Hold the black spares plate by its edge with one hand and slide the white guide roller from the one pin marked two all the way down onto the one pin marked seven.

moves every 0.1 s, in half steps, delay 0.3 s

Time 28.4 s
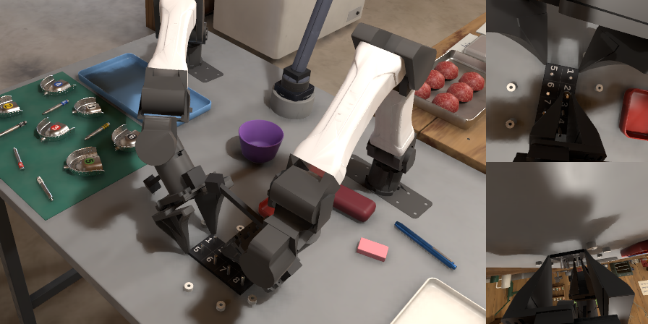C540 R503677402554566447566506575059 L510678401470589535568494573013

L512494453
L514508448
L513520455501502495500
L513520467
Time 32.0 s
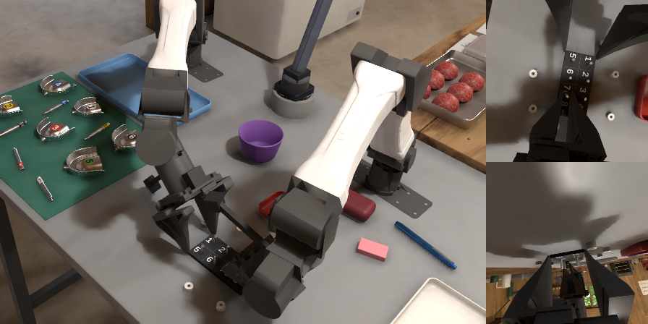C540 R503677402554566447566506575059 L510678390471589536569493572013

hold
L506510499499500503500
L501496497496500509500
L501492497
L501492497495500507500
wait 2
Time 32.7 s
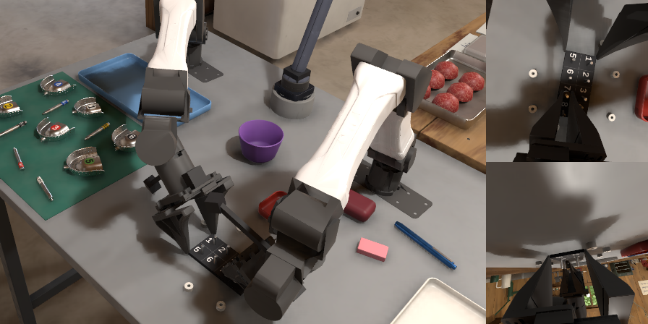C540 R503677402554566447566506575060 L510678390469588536569495572013

hold
L502512503499502498500
L503528510501502495500
L504532511500502493500
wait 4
L507530508500502493510
L507530508500502493509
hold
hold
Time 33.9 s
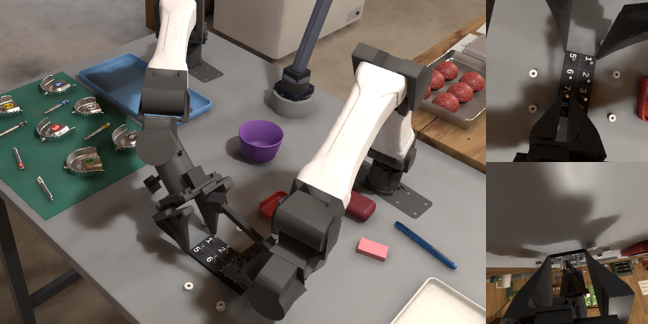C540 R503677402554566447566506575059 L510678390469588536570495572013

R506550510508500502516 L503504505
L503468505500502496500
R506550510 L506438503
L510412497496502498500
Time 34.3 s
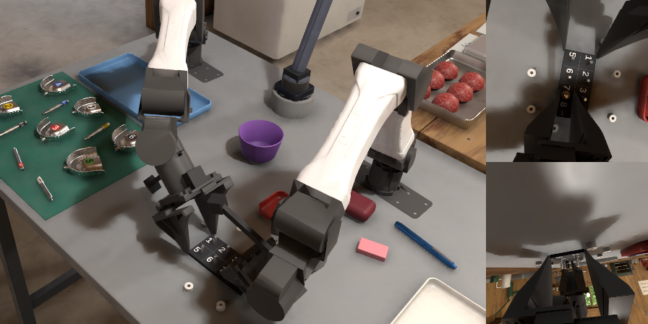C540 R503677402554566447566506575059 L510679391469588536570495572022

R504526519510498501500 L523396496
R495484524506498499500 L547396505496504500500
R487452529503496498500 L571404514
R479428535502496499500 L596418514
